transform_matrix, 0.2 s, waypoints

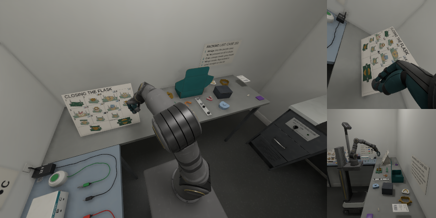R 488 165 199, 1 0 -100, 71 71 1, 3, tips 13 31 104, 18 47 106, 4 47 105. Base. Camera 14 134 705, 63 -21 -74, -32 -95 0
matrix: -0.707 0.708 0.008 0.488 0.708 0.707 0.005 0.165 -0.002 0.009 -1.000 0.199; gripper: 0.003; thumb: 0.013 0.031 0.104; index: 0.018 0.047 0.106; middle: 0.004 0.047 0.105
base: 0.000 0.000 0.000

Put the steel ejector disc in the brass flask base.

matrix: -0.706 0.708 0.004 0.490 0.708 0.706 0.000 0.082 -0.003 0.003 -1.000 0.204; gripper: 0.000; thumb: 0.014 0.043 0.100; index: 0.017 0.038 0.103; middle: 0.004 0.042 0.103
